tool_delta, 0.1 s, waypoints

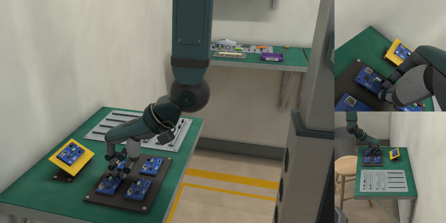R -103 398 568, -17 98 -5, -93 -14 32, 0, tips 15 37 125, 16 55 126, 7 44 71. Base. Camera 427, 0 41 91, 100 0 0

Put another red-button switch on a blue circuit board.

R500499504500500501500t500502499i501497500m500500500 B501500500
